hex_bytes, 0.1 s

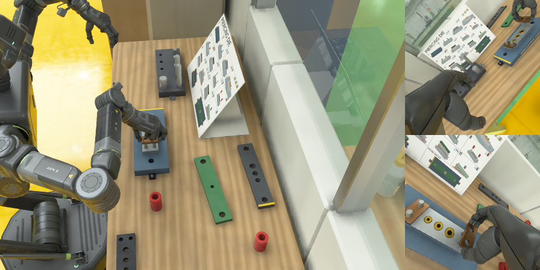R -166 1063 951, 0 100 0, 99 0 13, 51, tips 15 13 124, 24 79 125, 6 79 125, -10 43 56, -22 42 51. L -371 942 1331, 0 100 0, -98 0 18, 68, tips 15 -5 124, 23 -88 125, 6 -89 125, -10 -40 66, -21 -39 59. Base. Camera 1163, 1 74 67, 100 -1 0

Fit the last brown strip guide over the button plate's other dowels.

7FC7F58038008008009FC800800800800800800800800800800800800800800800800800800800800800481800800800800800800800800800800800800800800800800800800
